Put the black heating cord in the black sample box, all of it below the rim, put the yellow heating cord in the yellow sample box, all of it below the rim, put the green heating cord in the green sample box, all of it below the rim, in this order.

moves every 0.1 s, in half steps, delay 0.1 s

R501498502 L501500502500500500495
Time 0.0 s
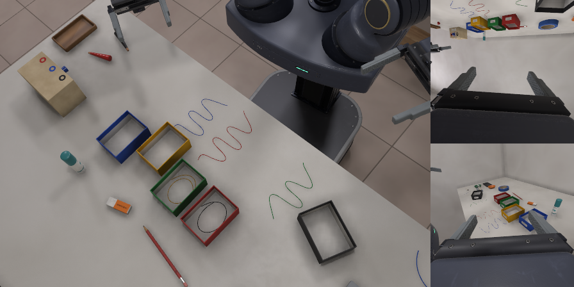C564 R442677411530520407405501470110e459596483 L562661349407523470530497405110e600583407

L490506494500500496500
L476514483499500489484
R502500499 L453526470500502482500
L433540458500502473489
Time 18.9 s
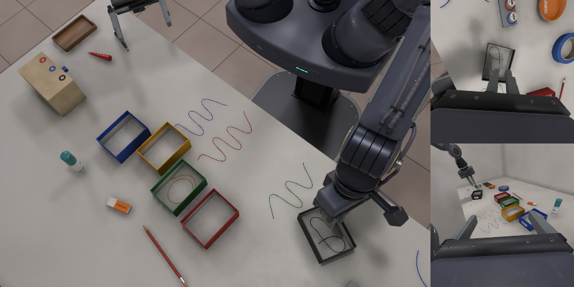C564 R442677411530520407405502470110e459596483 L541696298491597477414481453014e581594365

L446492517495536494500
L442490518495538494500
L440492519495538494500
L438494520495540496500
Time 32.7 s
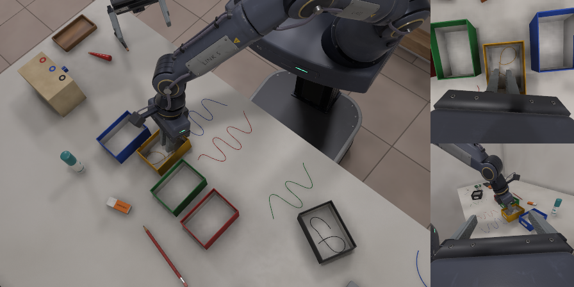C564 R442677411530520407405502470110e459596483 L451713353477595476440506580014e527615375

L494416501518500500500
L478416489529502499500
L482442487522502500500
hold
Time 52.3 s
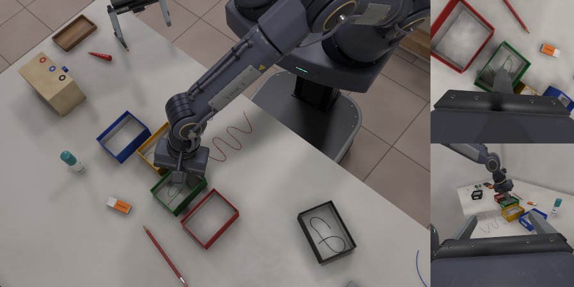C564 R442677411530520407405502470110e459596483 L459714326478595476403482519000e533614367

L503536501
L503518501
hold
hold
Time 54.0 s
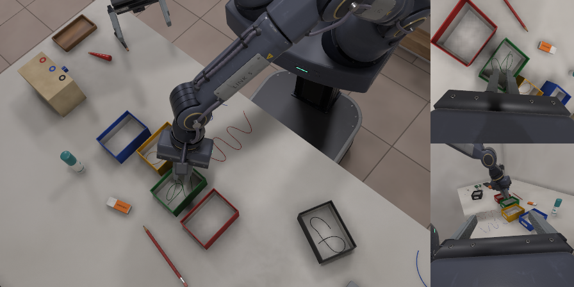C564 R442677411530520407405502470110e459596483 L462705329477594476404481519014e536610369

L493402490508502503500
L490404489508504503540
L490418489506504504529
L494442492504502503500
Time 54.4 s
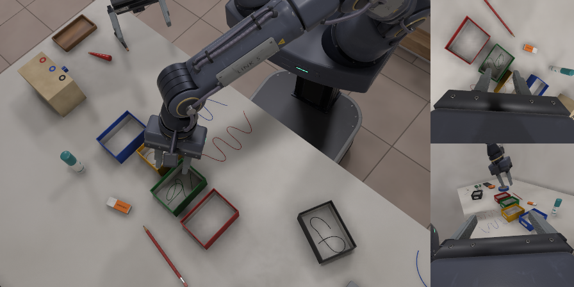C564 R442677411530520407405502470110e459596483 L460686327475595481404479520053e543605368

L497470495503502501500
hold
L503500501500500500500
hold
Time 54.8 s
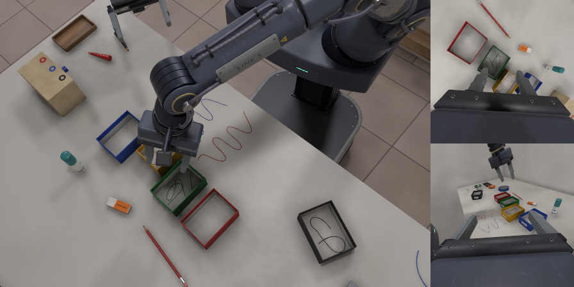C564 R442677411530520407405502470110e459596483 L459680326474595483405478521060e544605368

hold
hold
hold
hold
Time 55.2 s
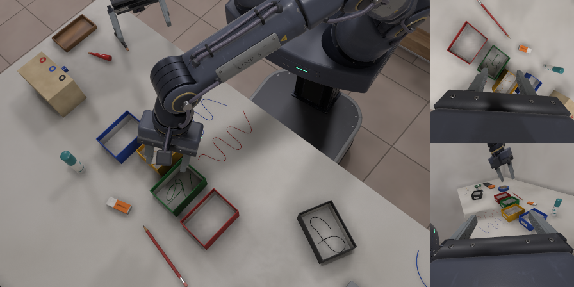C564 R442677411530520407405502470110e459596483 L459680326474595483405478521060e544605368

hold
hold
hold
hold
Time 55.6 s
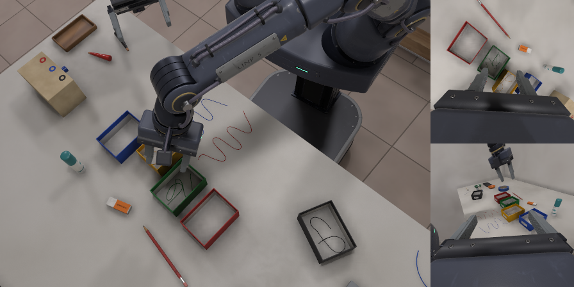C564 R442677411530520407405502470110e459596483 L459680326474595483405478521060e544605368

done
